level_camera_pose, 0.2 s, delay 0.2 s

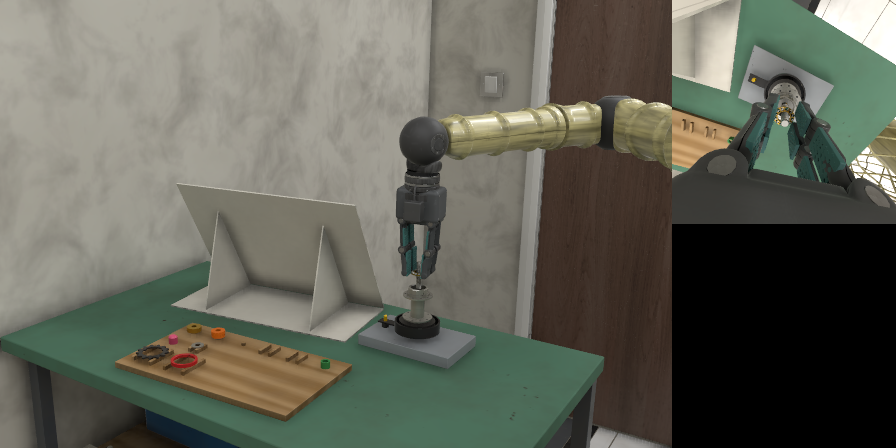R 155 449 1348, -1 100 0, 90 1 -44, 24. Base. Camera 614, 0 27 96, 100 0 0
R539612587499600500590501456024 B500500500

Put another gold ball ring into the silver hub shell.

R539617587499600500590501456020
